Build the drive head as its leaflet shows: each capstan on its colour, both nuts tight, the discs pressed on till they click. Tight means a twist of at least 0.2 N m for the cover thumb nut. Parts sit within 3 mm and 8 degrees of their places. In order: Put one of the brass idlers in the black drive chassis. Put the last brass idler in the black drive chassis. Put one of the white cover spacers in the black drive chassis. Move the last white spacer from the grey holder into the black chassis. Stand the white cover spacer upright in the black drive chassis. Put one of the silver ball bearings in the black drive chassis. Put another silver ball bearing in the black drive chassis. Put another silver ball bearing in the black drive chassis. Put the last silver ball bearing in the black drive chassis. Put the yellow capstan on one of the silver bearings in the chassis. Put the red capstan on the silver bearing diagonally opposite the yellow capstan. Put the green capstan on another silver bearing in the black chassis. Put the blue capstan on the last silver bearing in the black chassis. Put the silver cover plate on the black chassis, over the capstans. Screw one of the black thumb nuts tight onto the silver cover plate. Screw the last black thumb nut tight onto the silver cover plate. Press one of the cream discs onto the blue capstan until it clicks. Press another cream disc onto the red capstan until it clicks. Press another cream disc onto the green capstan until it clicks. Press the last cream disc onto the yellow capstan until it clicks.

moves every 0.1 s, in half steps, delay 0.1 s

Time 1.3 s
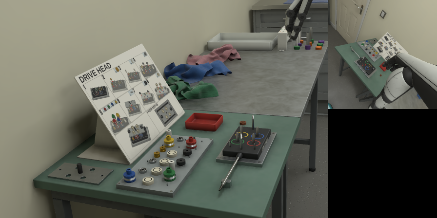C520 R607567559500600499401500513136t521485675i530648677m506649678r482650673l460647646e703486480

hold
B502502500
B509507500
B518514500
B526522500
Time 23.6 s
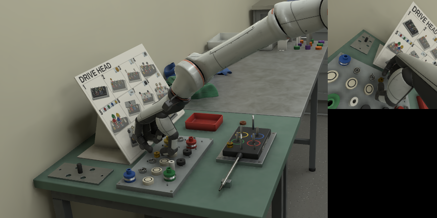C520 R482644543500600500418500558013t524542655i525591657m509562605r486557594l470556584e590537475

hold
Rt500505500i500495500
hold
Ri500495500
Rt500502500i500495500
Rt500502500i501495500
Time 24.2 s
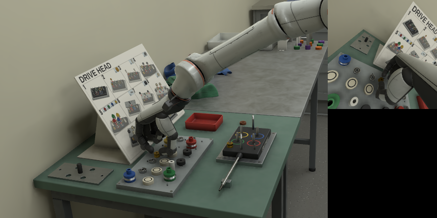C520 R482644543500600500418500558007t524546655i525587657m509562605r486557594l470556584e590537475

Rt500502500i501495500
Rt500503500i501494500
Rt500504500i500494500
Rt500499500i500498500
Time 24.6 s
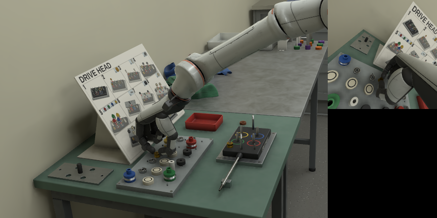C520 R482644543500600500418500558001t524549655i526581657m509562605r486557594l470556584e590537475

R502500499t500502498i500497497m500500499r500500499l500500499
Rt501506497i501494496m500500496r500500496l500500496
Rt501509496i501492496m500500495l501500496
R502492499m500500495r500500496l501501496
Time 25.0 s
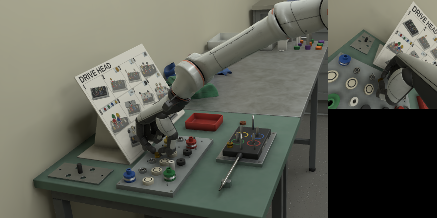C520 R482644543500600500418500558001t524548655i526580656m509562603r486557592l470556583e590537475

R502480499t502510496i502491496m500500496r500500496l501501496
R506460498m500500496r500501496
R518442498m500500496r500501496l500501497
R537430495500502500500m500500496r500501496l500501497
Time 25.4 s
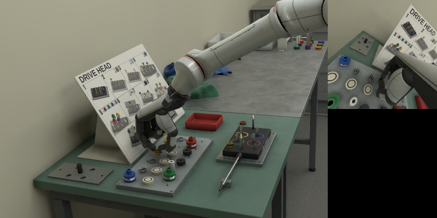C520 R483640542500600500418500558001t525549655i526579657m509562597r486557587l470557578e592537474

R557426490500504500500t501510495m500500496r500501496l500501497
R577430487500506500500m500500496r500501496l500501497
R592440485499506498500
R599458485499508498500m500501497r499502498l500501498
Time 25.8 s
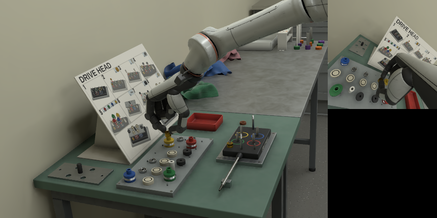C520 R494625541499600501420499560001t525549655i526580657m509562592r486558582l469558574e604532466

R601478484498508497500
R598494483498506497500
R599498485498506497500m500501499r500502499
R601500484498506497500
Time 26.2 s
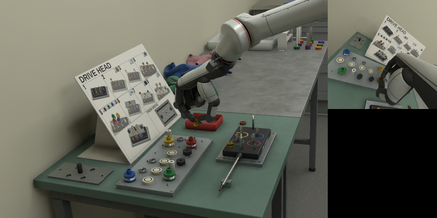C520 R515620538499600500423499564001t525549655i526580657m509563589r486560580l469559572e620529455

R596502484498506497500
R596512484498508497500
R596526484498508497500
R584542487500506496500
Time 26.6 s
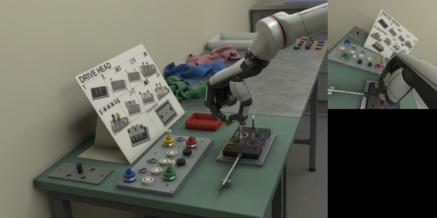C520 R536620534498600500427499568002t525549655i526580657m509564589r486561579l469559572e633531441

R565552490500504496500
R542550495
R522538498
R509526499499502498500
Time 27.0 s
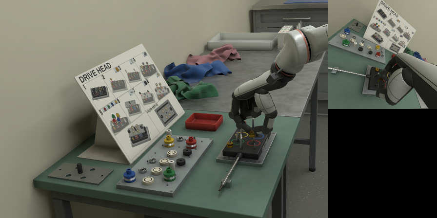C520 R551630532499600500429499571001t525549655i526580657m509564589r486561579l469559572e636533434

R502512499
hold
hold
hold
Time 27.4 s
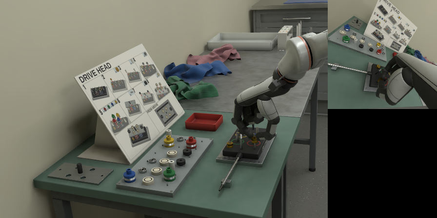C520 R552633532499600500430500571001t525549655i526580657m509564589r486561579l469559572e636532434

hold
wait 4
R498500501
hold
hold
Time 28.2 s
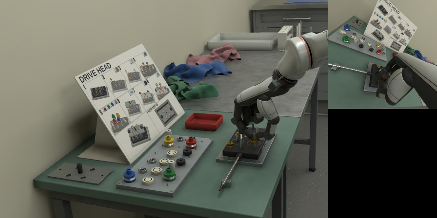C520 R552634532500600500430500571001t525549655i526580657m509564589r486561579l469559572e635532434

R500500500
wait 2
R504502500495500510500
R507504500492500521500
R506506501495500518500
R501510502
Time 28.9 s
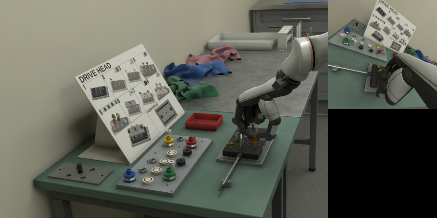C520 R552634532492600496430497571001t525549655i526580657m509564589r486561579l469559572e634533433

R500512500
R500512500
R500510500
R500510500
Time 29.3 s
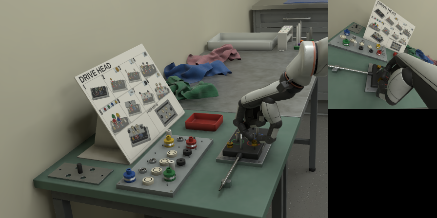C520 R552636532489599496430495571001t525549655i526580657m509564589r486561579l469559572e633532434

R500510500
R500512500
R500512500
hold
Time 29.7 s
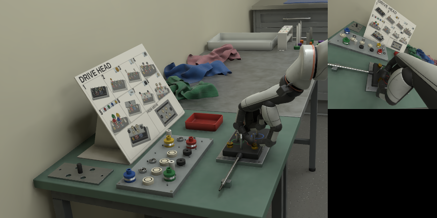C520 R552639532489599496430496571001t525549655i526580657m509564589r486561579l469559572e632532435

R502502499
hold
hold
R500500500t500506497i500494497
